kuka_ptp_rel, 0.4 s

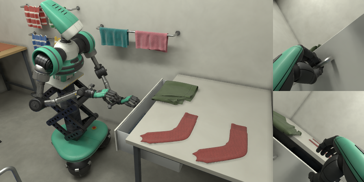R joints -5 21 -10 133 -3 -31 19, 516 -148 239, 68 14 -72, 70 15 69, 54, tips 15 12 124, 21 81 125, 4 82 125, -13 82 122, -28 84 109. L joints 27 14 -53 75 -100 -47 122, 604 21 101, 89 -8 -46, -45 5 -89, 0, tips 16 -48 121, 22 -56 124, 5 -54 123, -12 -57 123, -28 -64 109. Torso joints 182. Base. Camera 1115 -1149 976, -35 79 -50, 92 38 -4

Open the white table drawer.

R: PTP_REL {A1 0.07, A2 0.01, A3 -0.01, A4 -0.04, A5 0.03, A6 -0.03, A7 0.00}
R: GRIP(54.5)
L: PTP_REL {A1 -5.34, A2 2.94, A3 -0.79, A4 6.38, A5 -0.35, A6 -2.49, A7 -1.60}
L: SET_index({index_x 0.4, index_y 1.2, index_z -0.2})
L: SET_little({little_x -0.4, little_y -1.4, little_z 0.1})
